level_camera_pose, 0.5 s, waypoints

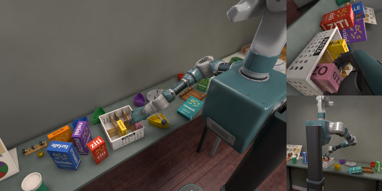R -50 804 704, -26 86 43, -87 -2 -49, 49, tips 14 15 124, 24 79 125, 6 79 126, -10 40 59, -22 41 54. Base. Camera 921, -1 65 76, 100 1 0
R488701426474586543413498451049t500500500i500500500m500500500r500500500l500500500 B500500500

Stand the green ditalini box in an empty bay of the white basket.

R487698426474586543413498451050i500501500r500500505l501498505
